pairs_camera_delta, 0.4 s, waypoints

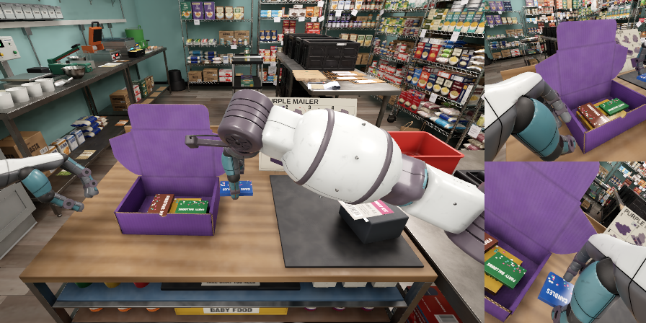R -20 57 625, -1 85 53, -4 -53 84, 30, tips 21 21 153, 22 89 155, 9 54 81. L -383 86 571, 52 70 49, -19 65 -73, 25, tips 21 -35 153, 29 -81 154, 6 -81 155. Base. Head 0 31. Camera 512, 0 -85 -52

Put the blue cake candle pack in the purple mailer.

R: position x=-107 y=+7 z=+24 rotation rx=+0.1 ry=+2.3 rz=+1.0 grip=-14 thumb thumb_x=+1 thumb_y=+6 thumb_z=-1 index index_x=+1 index_y=-6 index_z=-1 middle middle_x=+0 middle_y=+0 middle_z=+0 | L: position x=+0 y=+0 z=+0 rotation rx=+0.0 ry=+0.0 rz=-0.1 grip=-1 thumb thumb_x=+0 thumb_y=-1 thumb_z=-1 index index_x=+0 index_y=+0 index_z=+0 middle middle_x=+0 middle_y=+0 middle_z=+0 | base forward=+0 left=+0 turn_left=+0.0
